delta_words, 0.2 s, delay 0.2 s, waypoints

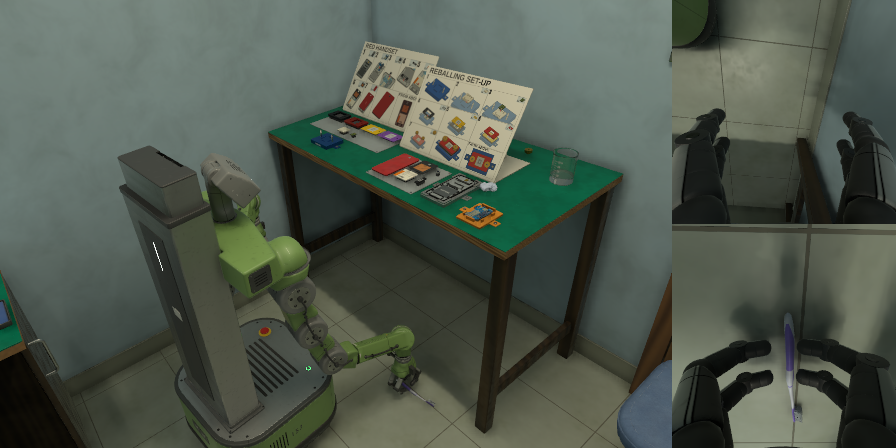R 137 1566 1263, 3 100 -2, 77 -1 64, 25, tips 18 -20 131, 18 21 131, -18 20 131, -18 -20 130. L -425 1228 1717, 0 100 0, -67 0 74, 126, tips 18 74 147, 18 -74 147, -18 -74 147, -18 74 147. Base. Camera 1585, -4 54 84, 100 8 0

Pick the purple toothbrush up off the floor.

R left 2 up 8 near 3 tipaway 0 close 1t500500500i500499499m500500499r500500500 L right 1 B500500500
